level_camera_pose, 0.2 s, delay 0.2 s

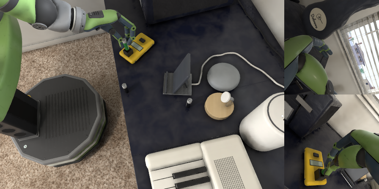R -119 507 418, 33 94 -6, 88 -29 37, 7, tips 15 32 147, 23 51 143, 6 56 144. L -167 250 665, 69 -8 -72, -72 -18 -67, 118, tips 15 27 141, 23 -110 144, 6 -110 144. Camera 1446, -10 91 41, 99 11 0
R470627354533594494588471537007t500500500i500500500m500500500 L458563416569492428428482433118t500500500i500500500m500500500

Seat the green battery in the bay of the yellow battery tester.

R470628354533594494588471537000t500507500i500499499m500494497
